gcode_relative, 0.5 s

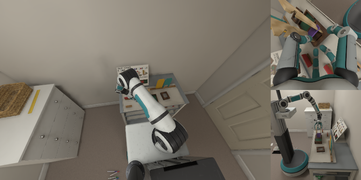R 543 73 146, -8 -74 -67, 22 65 -73, 32, tips 0 -30 146, 57 -18 147, 12 17 147, -12 17 147, -57 -18 147. Base. Camera 14 179 1050, 57 -9 -82, -15 -99 0

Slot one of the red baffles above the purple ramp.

G91 G1 X62.9 Y-1.2 Z18.2 A19.6 B1.8 C-33.1 S32.3
